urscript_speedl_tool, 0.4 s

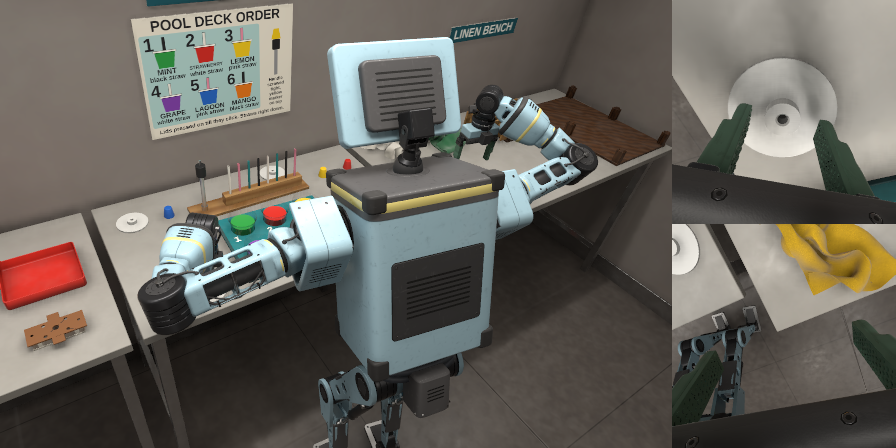R 512 822 1351, 0 100 0, 93 0 38, 110. L -274 1052 956, 0 100 0, 1 0 100, 54. Base. Camera 1086, 5 64 76, 100 -9 0

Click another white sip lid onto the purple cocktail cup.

speedl(in_tool([0.000, 0.000, 0.000, 0.00, 0.00, 0.00]), a=5) # right
rq_move(0) # right
speedl(in_tool([-0.002, -0.001, 0.036, 0.00, 0.00, 0.00]), a=5) # left
rq_move(130) # left
set_base([0.000, 0.000, 0.000])
